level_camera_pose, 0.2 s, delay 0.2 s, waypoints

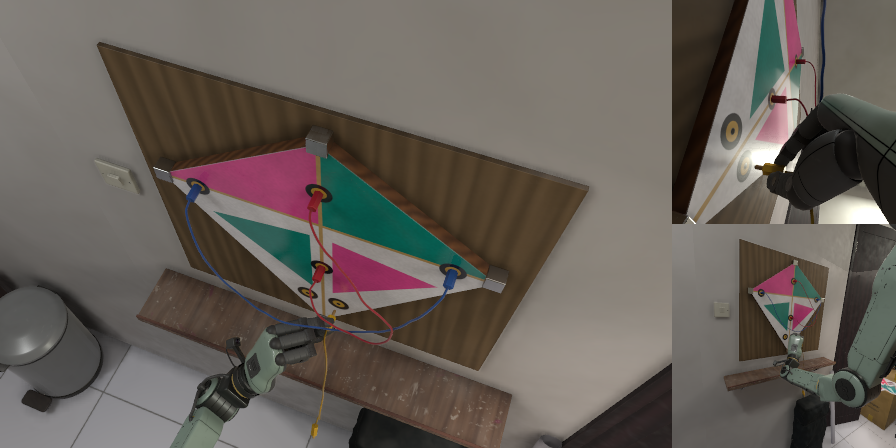R -18 1059 426, 94 -4 33, -4 -100 -2, 0, tips 22 44 148, 23 70 150, 8 54 76, -13 51 67. Camera 2106, 0 85 52, 100 0 0
R495765356594496533496400498000t500500500i500500500m500500500r500500500

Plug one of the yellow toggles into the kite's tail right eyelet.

Rt504522492i502479491r500499500
